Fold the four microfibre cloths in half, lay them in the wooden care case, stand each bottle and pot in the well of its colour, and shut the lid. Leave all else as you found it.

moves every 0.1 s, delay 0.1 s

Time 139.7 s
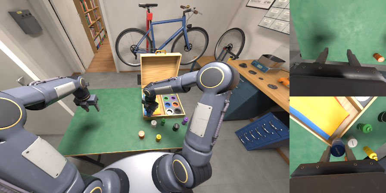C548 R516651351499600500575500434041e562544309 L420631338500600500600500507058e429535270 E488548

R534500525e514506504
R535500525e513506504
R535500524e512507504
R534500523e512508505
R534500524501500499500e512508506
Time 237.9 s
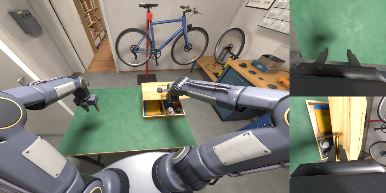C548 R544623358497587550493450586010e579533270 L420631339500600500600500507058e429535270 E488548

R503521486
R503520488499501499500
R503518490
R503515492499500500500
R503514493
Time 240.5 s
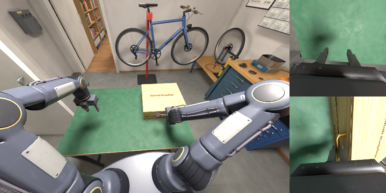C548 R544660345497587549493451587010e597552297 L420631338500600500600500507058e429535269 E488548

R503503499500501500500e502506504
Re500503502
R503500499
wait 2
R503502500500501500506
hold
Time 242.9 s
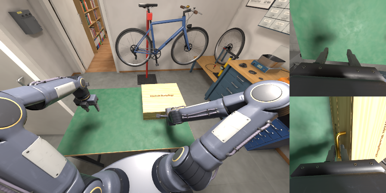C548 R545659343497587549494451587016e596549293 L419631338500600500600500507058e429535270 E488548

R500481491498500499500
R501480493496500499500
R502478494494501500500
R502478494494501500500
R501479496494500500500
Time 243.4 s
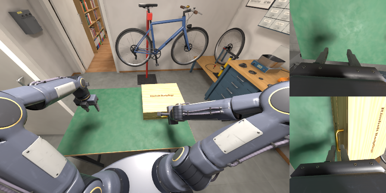C548 R546649340498590543494457590016e584537276 L420631338500600500600500507058e429535270 E488548

R501483497495500500500
R501490498
hold
hold
hold
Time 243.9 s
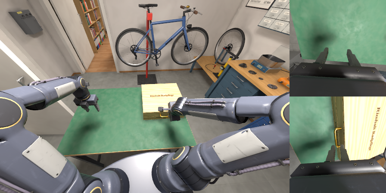C548 R546643339498592538494462592016e580534271 L420631339500600500600500507058e429535270 E488548

hold
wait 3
R506492499497501500540
R511484499494503500540
R514478499493505501540
R516475498492505501540
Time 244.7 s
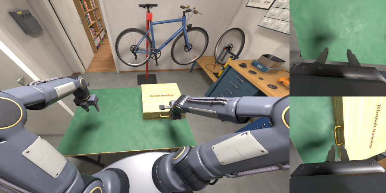C548 R549639339499595533497467594017e574531265 L419631339500600500600500507058e429535270 E488548

R516474499492505501540
R516474499491504502540
R516474498491504501540
R516474498492505501540
R515477498493505501529
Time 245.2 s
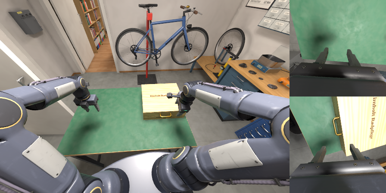C548 R558625339499598517506483598089e569530260 L419631339500600500600500507058e429535270 E488548

R512482498494504500500
R507490499496502500500
hold
hold
hold
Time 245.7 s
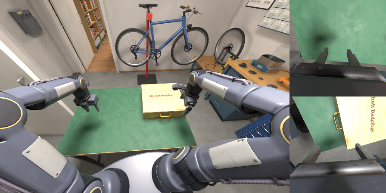C548 R562618339499600510511490599110e569530260 L419631339500600500600500507058e429535270 E488548

hold
hold
hold
hold
hold
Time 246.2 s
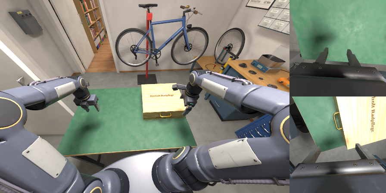C548 R562619339499600510511490599110e569530261 L420631339500600500600500507058e429535270 E488548

hold
hold
hold
hold
hold
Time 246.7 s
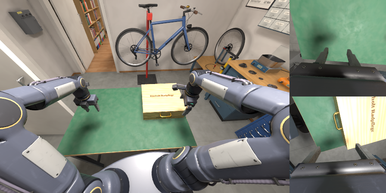C548 R562619339499599510511490599110e569530261 L419631339500600500600500507058e429535270 E488548

done
